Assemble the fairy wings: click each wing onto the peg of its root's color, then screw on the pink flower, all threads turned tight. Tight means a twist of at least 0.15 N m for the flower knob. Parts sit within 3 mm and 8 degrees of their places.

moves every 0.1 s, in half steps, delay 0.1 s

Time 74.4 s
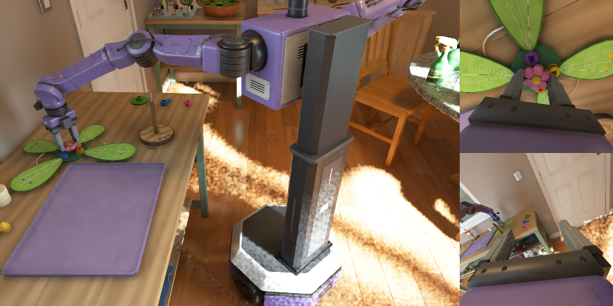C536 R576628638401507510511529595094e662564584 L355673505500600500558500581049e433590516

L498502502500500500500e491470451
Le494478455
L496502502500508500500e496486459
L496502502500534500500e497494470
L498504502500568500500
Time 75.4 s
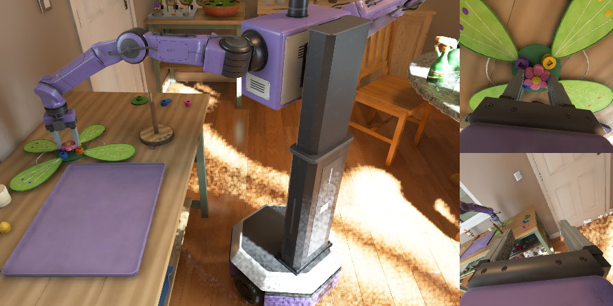C536 R576628638401507510511529595094e662564584 L355674505500600500599500516049e430583502

L500506500500652498500
L500506498500652498500
L502506498498652498500
L502506498498652498500
L502506498498652498500
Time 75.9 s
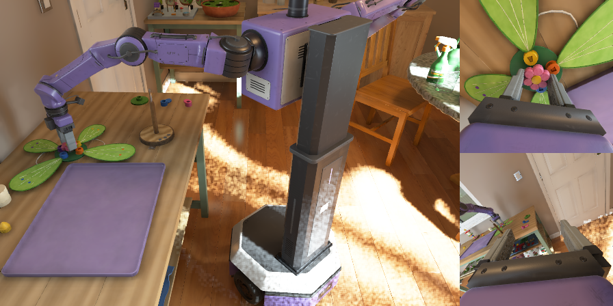C536 R576628638401507510511529595094e662564584 L355674505500600499563500423049e430582499

L502506498498652498500
L500506498498652498500
L500506498496652498500
L500506498496652500500
L500506498496650500500
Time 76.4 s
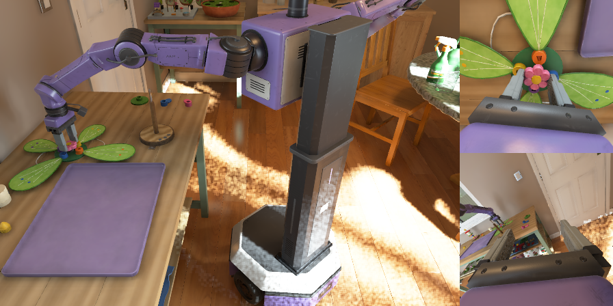C536 R576628638401507510511529595094e662564584 L355674505500600500464499407049e430583495

L500506498498652500500
L500506498496652500500
L500506498496652500500
L500506498498652500500
L500506498498652500500
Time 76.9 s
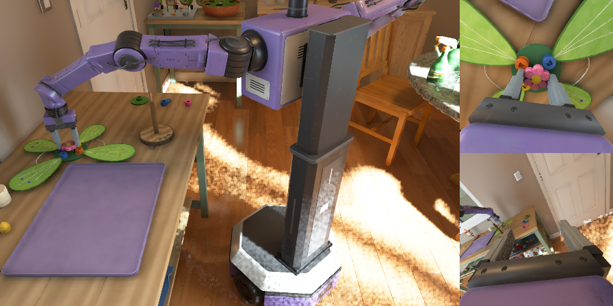C536 R575628638401507510511529595094e662564584 L354674505500600500403499474049e430583491

L500506498498652500500
L500506498498650500500
L500506498498650500500
L500506498498652500500
L500506498498652500500
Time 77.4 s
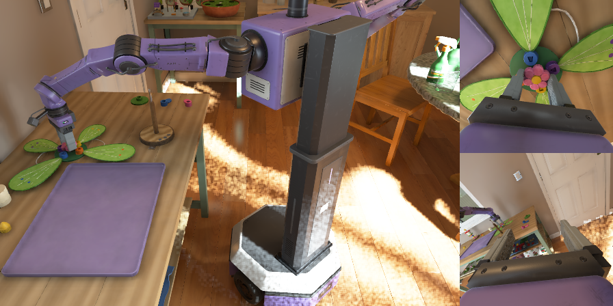C536 R576628638401507510511529595094e662564584 L354674505500600500437500577049e430585488

L500506500498652500500e502516480
L500506500500652500500
L500506500500640500500
L500506498500604500500
L500506498498566500500
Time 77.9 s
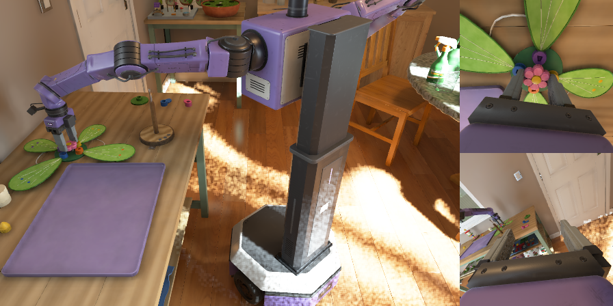C536 R575628638401507510511529595094e662564584 L354674505500600500525500597049e430588485

L500506498498540500500
Re500502500 L502508500500528500500e501514490
Re500504500 L504510502500524500500e504526482
L502508500500522500500e505538472
L504510504500524498500e509548475
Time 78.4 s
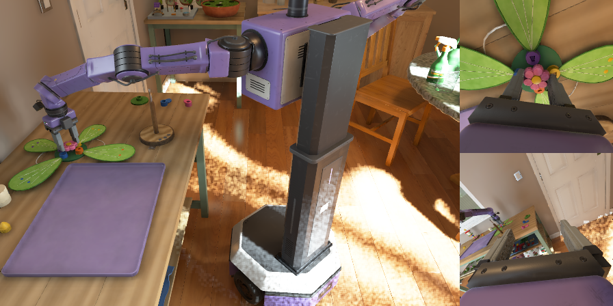C536 R575628638401507510511529595094e662564584 L354674505500600500558500582049e430590484

L502508500500522500500e507552475
L500506496500518500500e508544479
hold
hold
hold
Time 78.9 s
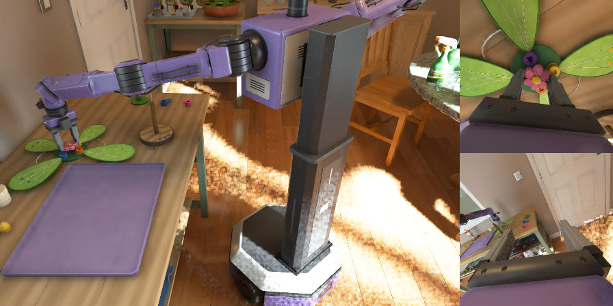C536 R576628638401507510511529595094e663564584 L354674505500600500567500574049e431598479

hold
hold
hold
L502506498498500500528
hold
hold
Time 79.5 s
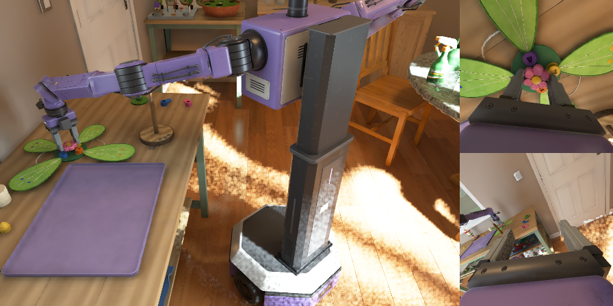C536 R576628638401507510511529595094e663564584 L354674505500600500567500574057e432598479

hold
L500500502500496500500
L500498502500472500500
L500496500500440500500
L502496500500404500500
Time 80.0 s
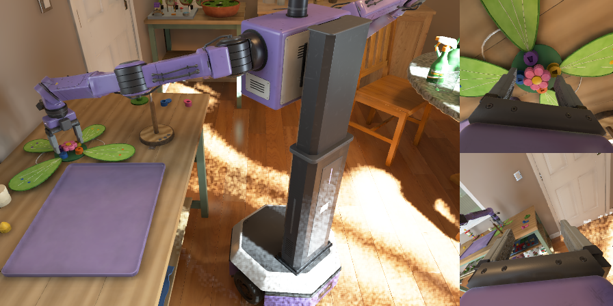C536 R575628638401507510511529595094e663564584 L354674505500600500565500576077e432598479

L502498500500378500500
L502498500500362502500
L500500500500356502500e500498498
L500500500500354502500
L500500498500352500500
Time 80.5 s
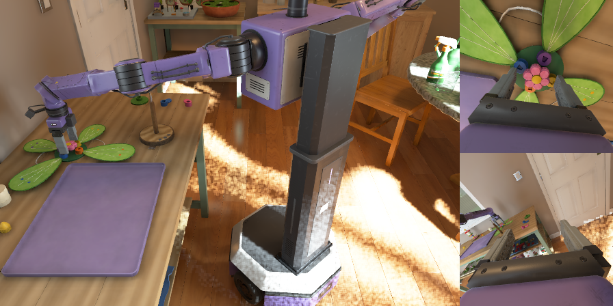C536 R575628638401507510511529595094e663564584 L355674505500600499490500600077e431597479

L500500500500352500500
L500500500500352502500
L500500500500352502500
L500500500500352502500e498500502
L500500500500352500500
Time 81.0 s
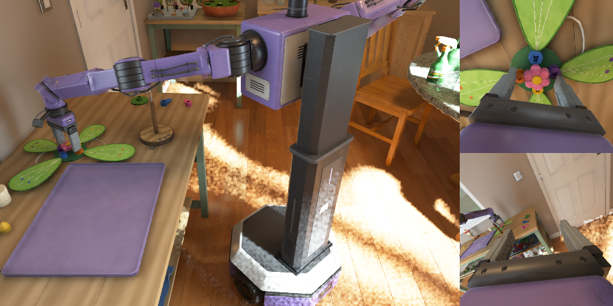C536 R575628638401507510511529595094e663564584 L354674505499600499410500543077e431596479

L500500500500352500500
L500500500500352500500
L500498500500352502500
L502498500500352502500
L502500500500354500500e500498504
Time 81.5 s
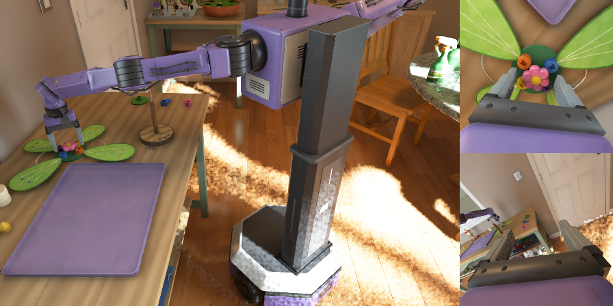C536 R575628638401507510511529595094e663564584 L354674505500600499412499453077e431595480

L500500500500354500500
L500502500500352500500
L500500500500352502500
L500500500500352502500e502494498
L500498500500352502500
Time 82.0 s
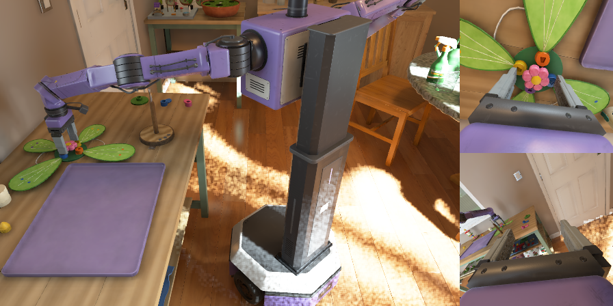C536 R575628638401507510511529595094e663564584 L354674505501600499505499400077e431594481

L500500500500352500500
L500500500500352500500
L500500500500352500500e502496500
Re500498502 L500498500500352502500
L500500500500354502500e502496496
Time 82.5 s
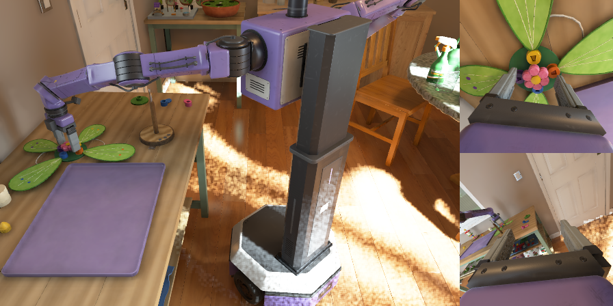C536 R575628638401507510511529595094e663564584 L354674505501600499588499453077e430593482

L500498500500352502500
L500502500500358502500
L500502500500386500500
L502504502500418500500e497484512
Re500502500 L504504502500444500500e495470530
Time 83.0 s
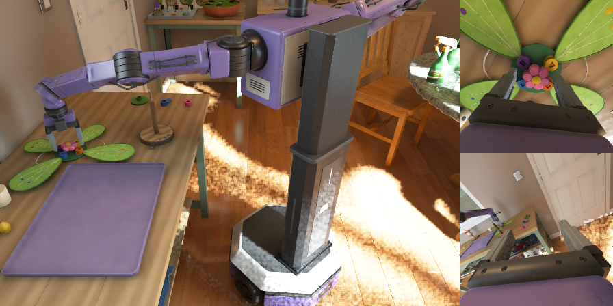C536 R575628638401507510511529595094e662564584 L354674505500600500591500541077e430592482

Re500502498 L502502502500456500500e494458546
L498498498500464502500e494462544
hold
L497496494
hold
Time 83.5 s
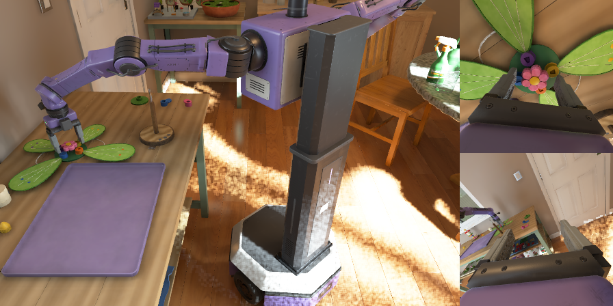C536 R575628638401507510511529595094e663564584 L355675505500600500568500573077e430586489

hold
hold
L498496498500500500487
L498494496
L498494496
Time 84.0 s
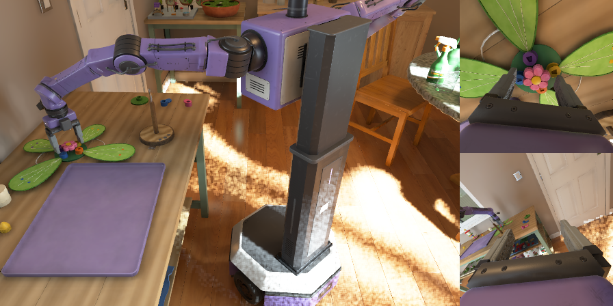C536 R575628638401507510511529595094e663564584 L355674505500600500567500574072e430585489

L500496498500500500460
L500498500500500500460
L500500500500500500490
L500500500500500500490
L500500500500504500490
L500500500500528500500
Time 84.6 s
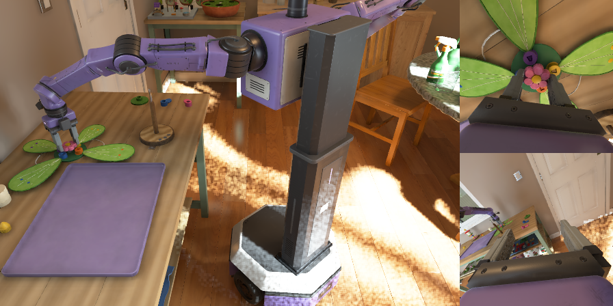C536 R575628638401507510511529595094e663564584 L354674504500600500567500574049e430585489

L500504500500560500500
L500506500500596500500
L500506500500624500500
L500508500500640500500
L500508500500646500500
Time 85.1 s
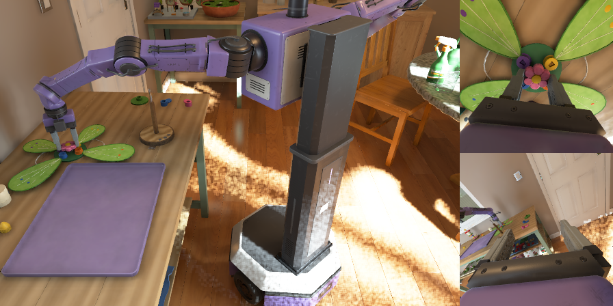C536 R576628638401507510511529595094e663564584 L354674504500600500596500530049e430586488

L502508500500648500500
L502508500500648500500
L502508500500650500500
L502508500500650500500
L502508500500650500500e499514488
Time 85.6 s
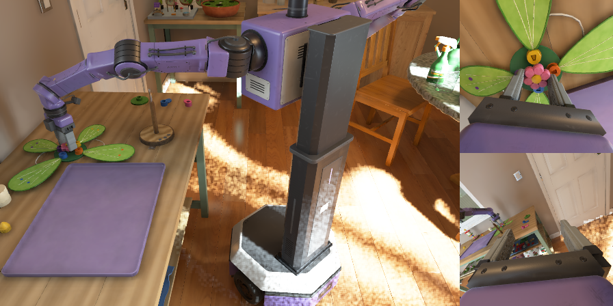C536 R575628638401507510511529595094e663564584 L354674504500600500575500434049e430587487

Re502500498 L502508500500648500500e501514488
L502508498500648500500e501514488
L502508498500650500500e501510490
Re498496504 L502508498500650500500e501510492
L502508498500650500500e501510492
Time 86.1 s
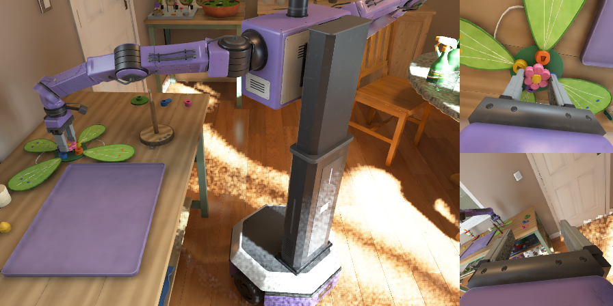C536 R576628638401507510511529595094e663564584 L354674505500600500491500400049e430590485

L502508496500648498500e503510494
L502508496500648498500e503510494
L502508496500650500500e501508490
L502508496500650500500e499508492
L500508496500650498500e503510494
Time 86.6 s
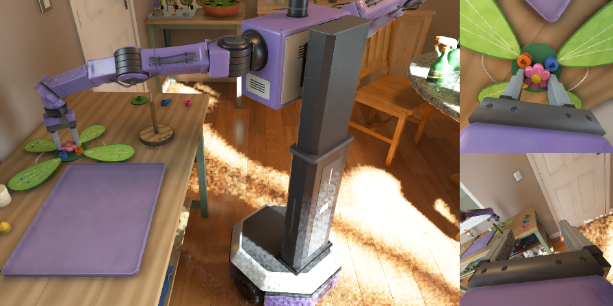C536 R576628638401507510511529595094e662564584 L354674505500600500410500457049e430591484

L501508494500650498500
L501508494500648500500
L499508494500648500500
L499508494500648500500
L498508496500650500500
